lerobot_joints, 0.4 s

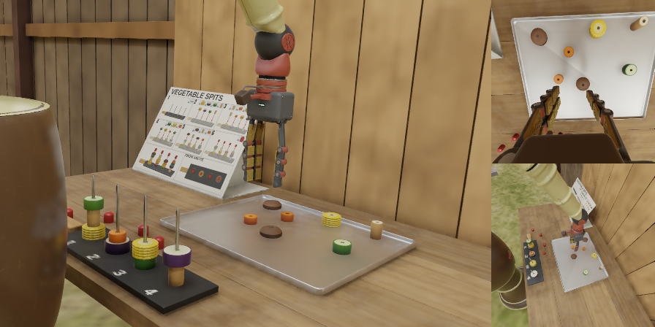R joints 6 31 37 76 0 36 -6, 643 -65 130, -1 0 -100, -1 -100 0, 58. Torso joints 377. Base. Camera -137 -728 372, 72 66 -21, 69 -73 5
{"j1.pos": 6.2, "j2.pos": 31.4, "j3.pos": 37.0, "j4.pos": 76.1, "j5.pos": 0.3, "j6.pos": 35.9, "j7.pos": -5.7, "grip.pos": 44, "t1.pos": 376.8, "forward.pos": 0.0, "left.pos": 0.0, "turn_left.pos": 0.0}

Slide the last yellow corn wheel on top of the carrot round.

{"j1.pos": 9.1, "j2.pos": 45.6, "j3.pos": 29.8, "j4.pos": 60.6, "j5.pos": 0.0, "j6.pos": 43.7, "j7.pos": -8.3, "grip.pos": 44, "t1.pos": 376.8, "forward.pos": 0.2, "left.pos": 0.0, "turn_left.pos": 0.0}
